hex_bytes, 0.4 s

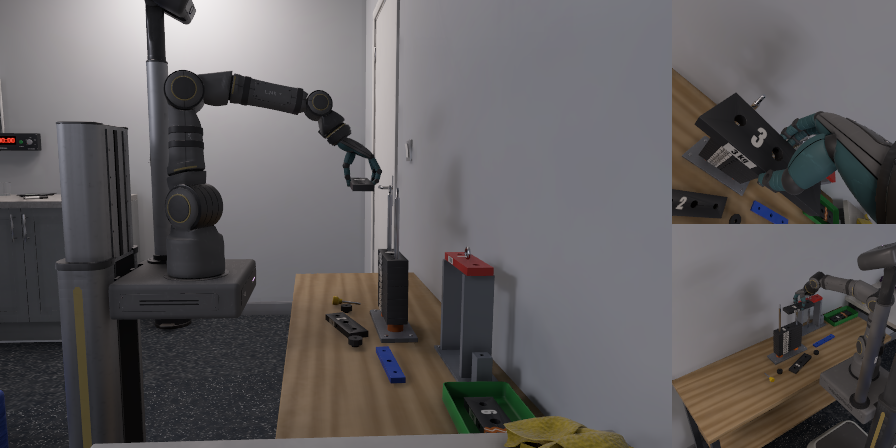R 62 57 1295, 0 100 3, 100 0 -4, 43, tips 15 12 104, 21 66 105, 6 70 105. Base. Camera 438, 0 13 99, 100 0 0

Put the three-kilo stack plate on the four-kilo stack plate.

84EB397B48007F9811A5A800800800800800800800800800800800800
